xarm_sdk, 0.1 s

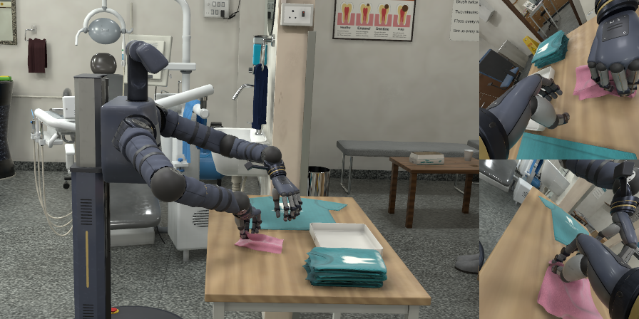R 431 -138 25, 8 31 -95, 24 92 32, 0, tips 15 34 124, 21 48 125, 9 51 126, -13 47 122, -28 49 109. L 561 -97 77, 4 -9 -100, -43 90 -10, 43, tips 15 -18 124, 21 -76 125, 4 -76 125, -13 -76 122, -28 -78 109. Base. Camera 378 -2135 705, 1 98 -21, 100 -1 3
right.set_servo_cartesian([431.4, -137.9, 24.9, 161.2, 0.2, 165.4])
right.set_gripper_position(3)
right.move_thumb(14.6, 33.8, 124.3)
right.move_index(21.3, 47.5, 124.7)
right.move_middle(8.6, 50.7, 125.8)
right.move_ring(-13.0, 47.2, 121.9)
right.move_little(-27.9, 49.0, 109.2)
left.set_servo_cartesian([561.3, -96.9, 77.3, -174.4, -0.1, -154.3])
left.set_gripper_position(381)
left.move_thumb(15.2, -18.0, 124.2)
left.move_index(20.9, -76.2, 125.1)
left.move_middle(3.7, -75.7, 125.2)
left.move_ring(-12.6, -76.3, 121.6)
left.move_little(-27.9, -78.3, 108.9)
base.move(0.0, 0.0, 0.0)

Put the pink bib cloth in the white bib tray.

right.set_servo_cartesian([431.2, -138.2, 25.2, 156.9, 0.1, 165.4])
right.set_gripper_position(0)
right.move_thumb(19.4, 71.0, 106.4)
right.move_index(18.3, 27.8, 114.8)
right.move_middle(5.1, 39.9, 119.5)
right.move_ring(-12.9, 46.7, 121.7)
right.move_little(-27.7, 49.8, 109.1)
left.set_servo_cartesian([560.1, -101.8, 75.1, -174.6, 0.0, -154.8])
left.set_gripper_position(382)
left.move_thumb(15.3, -17.7, 124.3)
left.move_index(20.8, -76.3, 125.1)
left.move_middle(3.7, -75.8, 125.1)
left.move_ring(-12.6, -76.4, 121.5)
left.move_little(-27.8, -78.5, 108.9)
